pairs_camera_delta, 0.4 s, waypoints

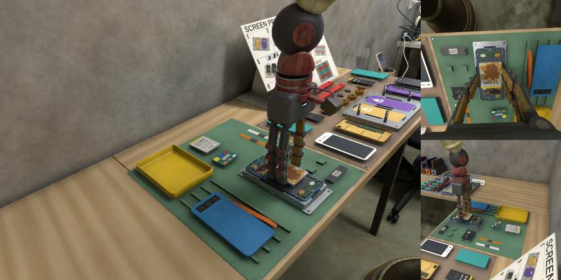R 165 54 613, 8 85 52, -74 40 -54, 55. Camera 437, -9 -85 -52

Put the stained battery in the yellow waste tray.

position x=-141 y=-27 z=+43 grip=-4
